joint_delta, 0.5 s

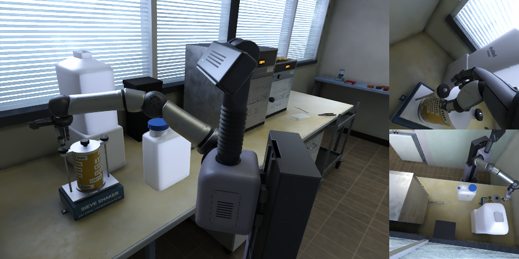R joints 125 7 36 49 -69 -74 78, 664 -145 315, 0 0 -100, 65 -76 0, 48, tips 12 9 105, 18 70 105, 4 70 105, -11 70 102. Torso joints 730. Base. Camera 65 588 769, 13 -90 -41, -99 -16 5

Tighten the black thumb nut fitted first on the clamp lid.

R663580557804467552524501t500500500i500500500m500500500r500500500 B500500500
